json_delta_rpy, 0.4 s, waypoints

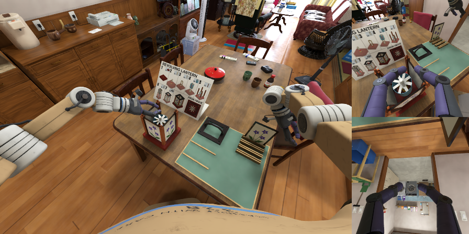R 304 -593 968, -60 -47 -65, 62 -79 0, 32, tips 0 -25 146, 0 24 146. L 536 7 1024, 25 -80 -55, -96 -30 0, 16, tips 0 17 146, 0 -16 147. Base. Head -9 51. Camera 89 -14 1506, 62 -10 -78, -16 -99 0

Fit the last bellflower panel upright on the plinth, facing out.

{"right": {"position": {"x": 4.9, "y": -0.4, "z": -1.7}, "rotation": {"roll": 0.0, "pitch": 0.3, "yaw": 0.0}, "index": {"index_x": 0.0, "index_y": 0.1, "index_z": -0.1}}, "left": {"position": {"x": 4.9, "y": -0.5, "z": -2.6}, "rotation": {"roll": 0.0, "pitch": 0.3, "yaw": 0.0}, "thumb": {"thumb_x": 0.0, "thumb_y": 0.8, "thumb_z": -0.8}, "index": {"index_x": 0.0, "index_y": 0.1, "index_z": 0.0}}, "base": {"forward": 39.4, "left": -11.1, "turn_left": 7.4}, "head": {"pan": -0.1, "tilt": 0.0}}
